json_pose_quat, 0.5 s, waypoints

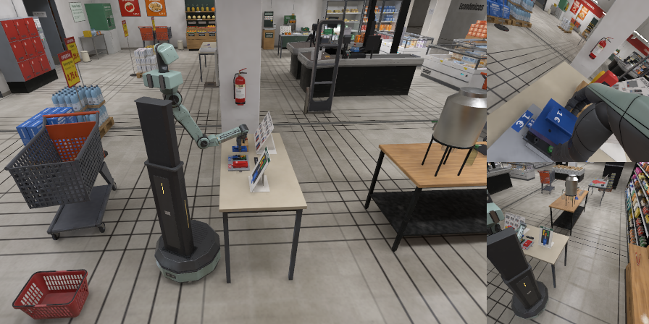R 534 -297 982, -1 2 -100, 89 46 0, 72, tips 19 8 149, 31 99 150, 8 100 150, -13 52 67. Base. Camera -1429 -1126 2133, 79 32 -52, 37 -93 0
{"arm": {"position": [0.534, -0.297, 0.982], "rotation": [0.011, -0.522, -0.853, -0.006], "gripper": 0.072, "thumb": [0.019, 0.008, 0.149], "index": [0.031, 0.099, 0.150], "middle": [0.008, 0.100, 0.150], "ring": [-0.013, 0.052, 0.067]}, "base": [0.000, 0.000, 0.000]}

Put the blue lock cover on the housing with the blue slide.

{"arm": {"position": [0.534, -0.298, 0.922], "rotation": [0.010, -0.540, -0.842, -0.005], "gripper": 0.057, "thumb": [0.019, 0.027, 0.148], "index": [0.030, 0.090, 0.149], "middle": [0.007, 0.091, 0.149]}}
